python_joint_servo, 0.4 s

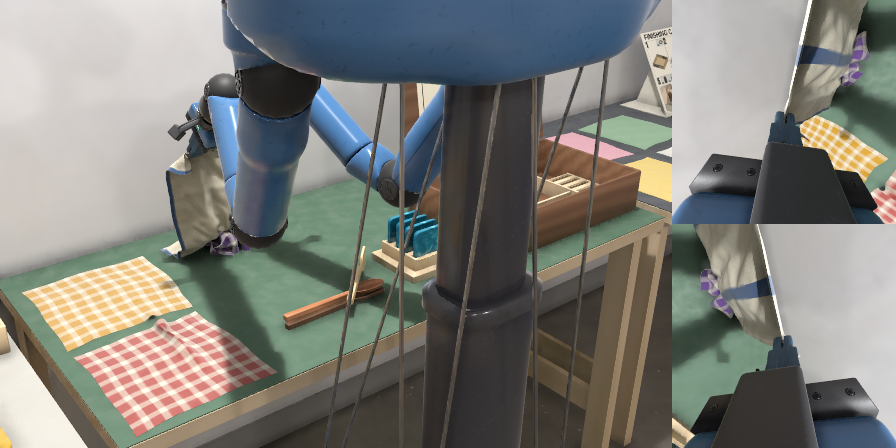R joints -14 26 100 -9 -83 -79, 689 -103 1074, 69 0 -73, 73 -1 69, 2. L joints -19 28 97 -13 -83 -74, 690 57 1075, 69 0 -73, -73 0 -69, 3. Torso joints 727. Base. Camera -855 792 1678, 74 -53 -42, -59 -81 -1
right.servo_j([-0.241, 0.448, 1.751, -0.164, -1.456, -1.370])
right.gripper.move(0.002)
left.servo_j([-0.334, 0.482, 1.696, -0.229, -1.449, -1.296])
left.gripper.move(0.003)
torso.move(0.727)
base.move(0.000, 0.000, 0.000)

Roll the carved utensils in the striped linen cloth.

right.servo_j([-0.260, 0.326, 1.839, -0.167, -1.475, -1.351])
right.gripper.move(0.003)
left.servo_j([-0.360, 0.361, 1.788, -0.231, -1.474, -1.270])
